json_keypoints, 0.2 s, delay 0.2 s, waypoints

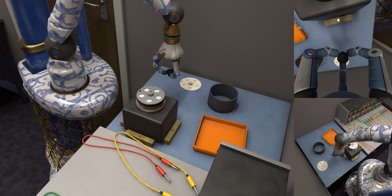R 326 309 900, 0 -1 -100, -93 36 -1, 21, tips 0 -19 131, 17 8 132, -16 9 131. Base. Camera 921 -311 1516, -58 49 -65, 65 76 -1
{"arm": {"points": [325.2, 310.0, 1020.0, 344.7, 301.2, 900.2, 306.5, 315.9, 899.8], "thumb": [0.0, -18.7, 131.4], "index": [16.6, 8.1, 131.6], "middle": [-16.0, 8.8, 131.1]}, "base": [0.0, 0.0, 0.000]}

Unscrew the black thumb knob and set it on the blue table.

{"arm": {"points": [321.9, 315.4, 920.8, 332.7, 307.1, 800.9, 312.2, 323.4, 800.8], "thumb": [0.0, -12.0, 127.0], "index": [6.2, 1.9, 124.6], "middle": [-5.0, 3.1, 123.6]}, "base": [0.5, 0.9, 0.000]}
